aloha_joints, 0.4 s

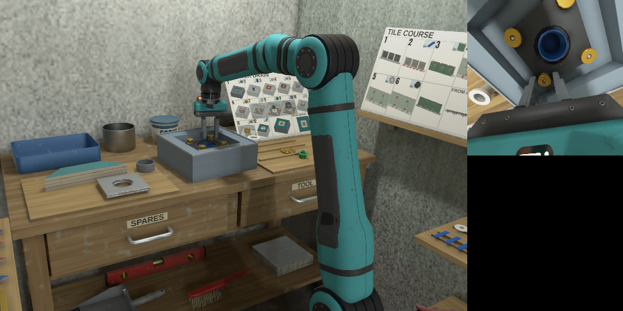R joints 1 11 94 0 75 16, 762 -8 89, 0 0 -100, 28 96 0, 31. Camera -466 682 517, 79 -51 -34, -53 -85 3
[0.011, 0.191, 1.644, -0.002, 1.304, 0.277, 0.28]

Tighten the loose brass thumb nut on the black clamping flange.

[0.011, 0.190, 1.646, -0.003, 1.302, -0.756, 0.28]
